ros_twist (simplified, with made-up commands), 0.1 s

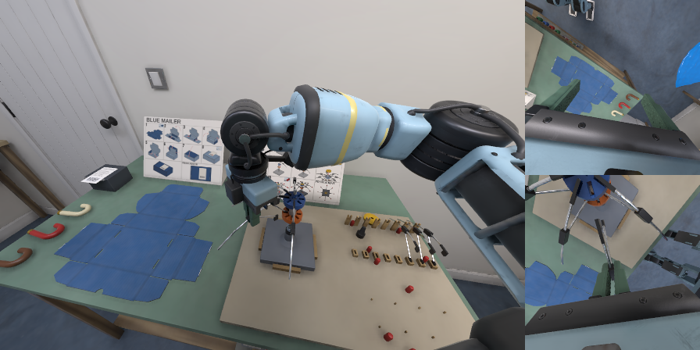R 446 -52 1051, 0 -2 -100, -92 -39 1, 8. L 371 466 1292, 0 0 -100, 0 100 0, 110. Base. Head -12 36. Camera 187 -19 1357, 79 -17 -59, -21 -98 0

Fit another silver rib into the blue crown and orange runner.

right_twist: {linear: {x: 0.008, y: -0.017, z: 0.001}, angular: {x: 0.00, y: 0.00, z: 0.00}}
right_gripper: {position: 0.000}
left_twist: {linear: {x: 0.000, y: 0.000, z: 0.000}, angular: {x: 0.00, y: 0.00, z: 0.00}}
left_gripper: {position: 0.110}
cmd_vel: {linear: {x: 0.000, y: 0.000}, angular: {z: 0.00}}
head: {pan: 0.00, tilt: 0.00}
